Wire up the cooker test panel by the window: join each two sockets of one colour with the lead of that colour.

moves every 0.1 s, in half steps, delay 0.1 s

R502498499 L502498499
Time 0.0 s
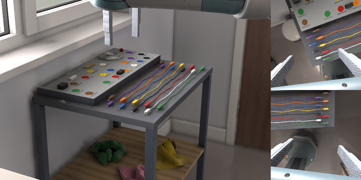C522 R572583679500600500562500578128e641528727 L488602604500600500562500578128e482546520

B503496506
B511485520
B521473537
B528464550
B531461554
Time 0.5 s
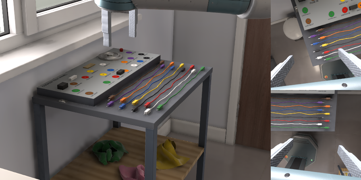C522 R562582683500600500554500584128e626528738 L485602601500600500554500584128e487546518

B528464549
B521473536
B510487519
hold
hold
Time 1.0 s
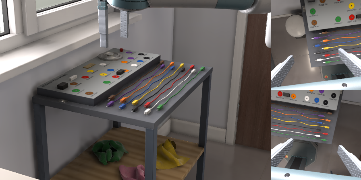C522 R549583690500600500545500589128e607528751 L481602600500600500545500589128e494546515

hold
hold
hold
hold
R504498499
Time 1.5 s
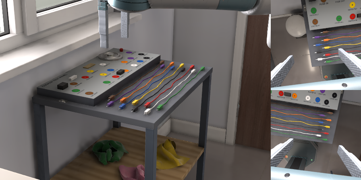C522 R549583690500600500545500589128e607528750 L481602600500600500545500589128e493546516

hold
hold
hold
hold
hold
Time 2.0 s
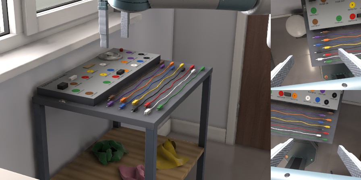C522 R549583689500600500545500589128e607528750 L482602599500600500545500589128e493546516

hold
R503498497
R504500492497500499500
R507504485493500498500
R511508477488502496500e501508502
R516512467483502493500e501508502
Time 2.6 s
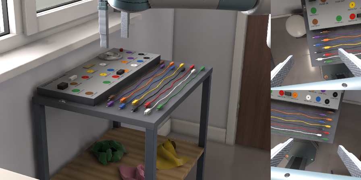C522 R550583688501600498545502589128e607529750 L482602599500600500545500589128e493546516

R518512455478504491500e501508502
R523514443473504488500e499512503
R525512432468506486500e499516504
R528510422463510485500e502520506
R530506415458512483500e502524506
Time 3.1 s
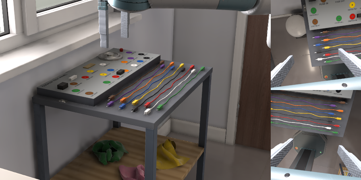C522 R554586677508598480548514586128e607531751 L482602599500600500545500589128e493546516

R530500409453516480500e504522505
R528492403450518477500e505524507
R524482398446524474500e505526507
R519472396443528471500e505530507
R509460397440534468500e504530505
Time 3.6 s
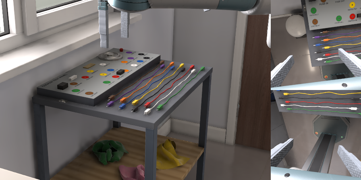C522 R559585658517583447562532571128e608535752 L482602599500600500545500589128e493546516

R495450402439538464500e507532508
R479440410437546460500e506532506
R461436418438552456500e507538508
R438434433439560452500e506540506
R415442451440566445500e506538506
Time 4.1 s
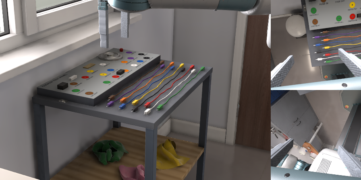C522 R556575639513548413588534533128e610541754 L482602599500600500545500589128e493545516

R395454471445570439500e506536506
R375472493449574433500e504534505
R360496513453578427500e501534504
R353526534458582422500e501532502
R355560557462584416500e501532502
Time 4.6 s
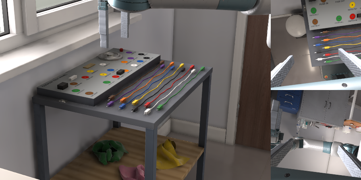C522 R532568635479514403597492477128e610547755 L482602599500600500545500589128e493545516

R361594576467584412500e501534502 Le499500503
R378624594471584411500e499532503
R402660606476584407500
R433690617481584403500
R466710622484584400500e500528500
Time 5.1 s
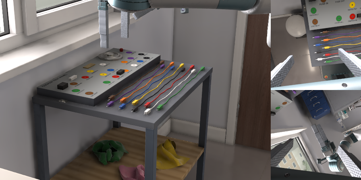C522 R506591652437523426546434441128e611553755 L482602599500600500545500589128e493546516

R502720620490582400500e495528498
R528716611495578400500e483520493
R540694596499576405500e463508485
R530654581503574416500e435490472
R508608565509574429500e409476458
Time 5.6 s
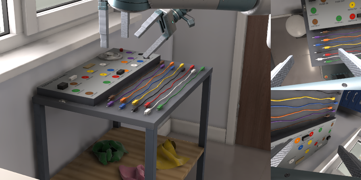C522 R506634675436566461458428445128e607557753 L482602599500600500545500589128e493546516

R483562555514574444500e389464443
R468528549521576457500e383458433
R468508549524574466500e385452426
R477494550526572472500e395454424
R491484554529570475500e409456428
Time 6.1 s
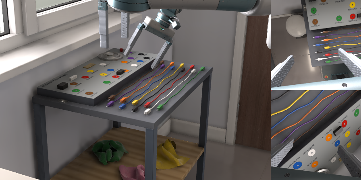C522 R503646686454589499414456475128e586549741 L481602599500600500545500589128e493545516

R511482555530566477500e421466430
R526480557532562476500e437474442
R544480559532556476500
R558480556531550474500
R567480553529544473500
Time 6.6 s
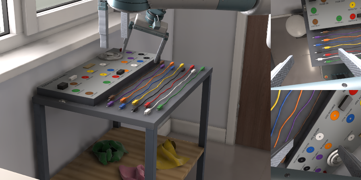C522 R507643698478591534404474509128e573543730 L481602599500600500545500589128e493546516

R572478547525540470500
R574476542524534471500
R569474535522530471500
R565472528519526474500e486506486
R559472522517524477500
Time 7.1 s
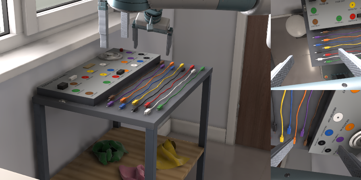C522 R521638707508585552406490532128e569541725 L481602599500600500545500589128e493546516

R552474516514520480500
R544476512513516483500
R536478511512514485500
R528480507509510488500
R521486505506508492500
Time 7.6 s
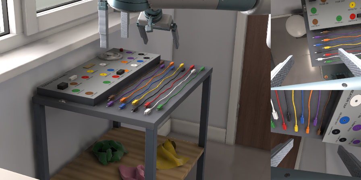C522 R530633710526578558410498543128e567541723 L482602599500600500545500589128e493546516

R514490504
R507494502501502497500
hold
hold
hold
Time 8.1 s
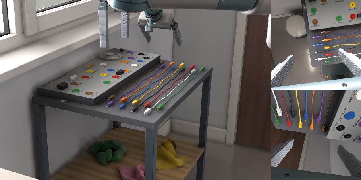C522 R532632710530576558411500545128e567541722 L482602599500600500545500589128e493546516

hold
hold
R504498501
hold
hold
R504498501
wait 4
L505500502
L511502507503498497500
L519506512506494492500
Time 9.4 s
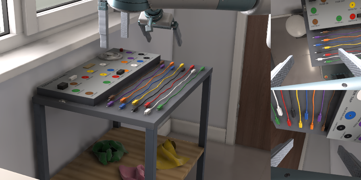C522 R532632710530576558411500545128e567541723 L482602599501600500545499589128e493546516

L529510517508490487500
L538514523509486482500e499512498
L547518530512484479500e499512503
L557518535514480474500e499516503
L566518543516476467500e501522496
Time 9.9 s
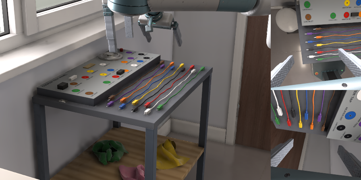C522 R532632710530576558411500545128e567541723 L489605604513599508535488593128e493548515

L574516548518470460500e502526493
L580514553518464455500e501528496
L584506559518460449500e502530493
L588498564516454443500e502538495
L586488570514450438500e502540495
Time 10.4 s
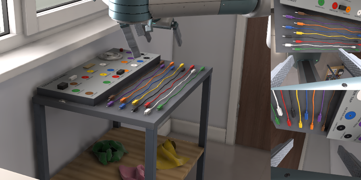C522 R532632710530576558411500545128e567541723 L505608615539588526504470595128e494554514

L581478573512444430500e504540492
L573468576509438423500e506544492
L559458579504434416500e507544489
L544450582501430411500e507546491
L525446582496428404500e509546488
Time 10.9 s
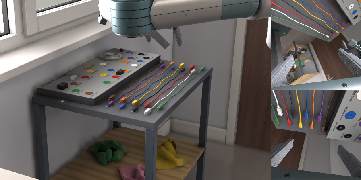C522 R532632710530576558411500545128e567541723 L519602631562558553448479583128e495561512

L501446582491424397500e511548488
L475448579486422393500e512546485
L448456575481422386500e512548487
L423468571477420381500e511544490
L404484563475420375500e510538492
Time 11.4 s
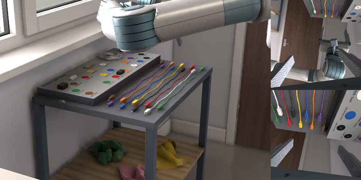C522 R532632710530576558411500545128e567541723 L514592647552519583419542541128e497570509

L386502557472420372500
L379522547469422369500
L377542541468424367500
L385560534466426368500
L398574529466428368500
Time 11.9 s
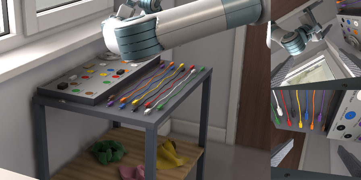C522 R532632710530576558411500545128e567541723 L489597657511509599483598493128e498575509

L419586522463430371500
L442596516463432375500
L467602507458432381500
L490606497455434389500
L512606485450434399500
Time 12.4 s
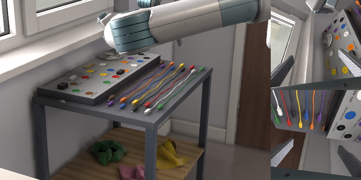C522 R532632710530576558411500545128e567541723 L476617660484540590571568483128e494570517

L529604469445436409500e475446572
L540598450441438423500e476440572
L544590432436444438500e479434573
L543580417431450454500e482438576
Re497502497 L537568405428460470500e485440577
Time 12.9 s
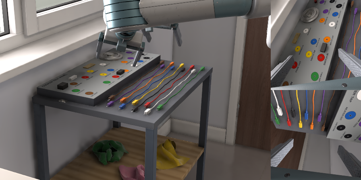C522 R532632710530576558411500545128e567541723 L483637650484580557599517505128e490559530

L527554395427472485500
L515538391427486496500
L505524392427498502500
L493510396428510506500
L485498402431520509500e500470566
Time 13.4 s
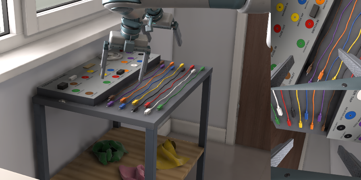C522 R532632710530576558411500545128e567541722 L486646629484598509598516508128e488549544

L477488411433526509500e501478563
L475480418437532507500e502486561
L472470427440534504500e503488556
L473466435444534503500e504488554
L474464443448530501500e505490549
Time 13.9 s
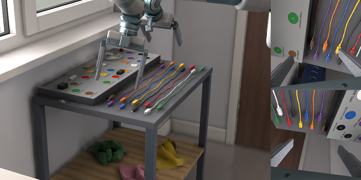C522 R532632711530576558411500545128e567541723 L481642612477593470596518480128e489545555

L477464453453528499500e505490545
L482464460459524497500e505492539
L487466469465520495500e504498537
L488468472469516496500
L492472477473514497500
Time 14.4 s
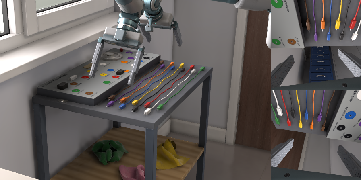C522 R532632711530576558411500545128e567541723 L477635603472581449591507460128e490542562

L494478483478512497500
L495482487484508497500
L497486492489506498500
hold
hold
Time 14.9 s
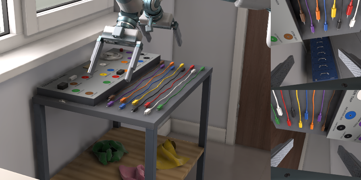C522 R532632711530576558411500545128e567541723 L475632601470576442589500454128e490541565

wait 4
L504496499
hold
hold
hold
R498510494500500500467 L504510505500500500467
R494526489500500500460 L506526511500500500460
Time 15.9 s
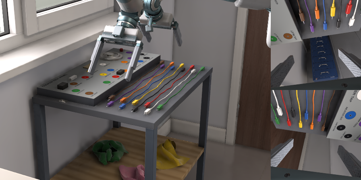C522 R532632710530576558411500545120e567541722 L476632601470575442589500454126e490541565

R490552482500500500460 L508552518500498500460
R487570481502500499460 L510570522501498502460
R490570484502500499460 L509570520503500501460
R494556489501500502468 L507556513503500501462
R498532494 L504532505
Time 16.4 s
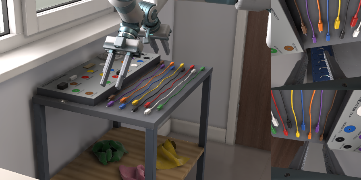C522 R529644707530575559411500546019e563550718 L477644605470576442589500454019e491550571

hold
R501502497500500500500 L503502501
R502500499
hold
hold
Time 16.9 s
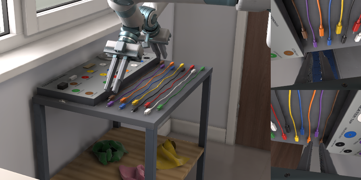C522 R529646707530575559411500546019e562552718 L477646605470576442589501454019e491552571

R504514499 L504512499
R503530497 L504530499
R505546496 L506548498
R503554497 L504554501
R503544497 L504544499
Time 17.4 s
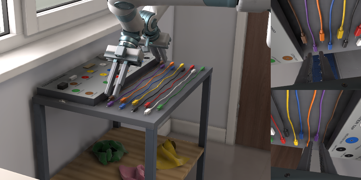C522 R530653707530575559411500546019e562557717 L477653605470576442589500454019e491556572

R504530499 L502528499
L502512499500500500500
R504504499
hold
R502500499500500500481 L502500499500500500481
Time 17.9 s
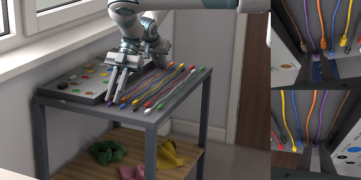C522 R530657707530575559411500546019e562559716 L478657605470576442589500455019e492559573

R502500499
L502498499
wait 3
R502484499495502504500 L502482499506498500500
R504466501489504510500 L505466502514494497500
R511442507479506520500e546444564 L512442511526490495500
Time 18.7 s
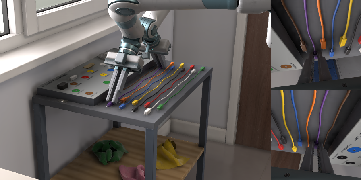C522 R530656707530576558411500546011e563558718 L477656605470577443589501455011e491558571

R518430515473510526500 L522430522536488494500
R529430528468512528500 L533428533542486494500e489446427
R537436538464512530500 L541436543546486492500
R540442547464512532500 L543442551546486492500
R541444549464512532500 L544446554548486492500
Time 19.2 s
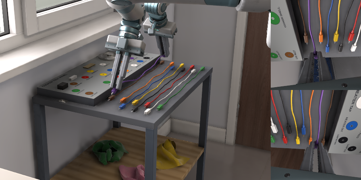C522 R534643711517590539415493553011e583546739 L483643611478590463593508464011e489548556

R542446547464512532500 L547446556548484492500
R542446547464512532500 L545448556548484492500
R540454547464514532500 L545454561548484492500
R537464553464514532500 L547464566548486492500e501508460
R537478557464514532500 L547476573548486492500e501514466
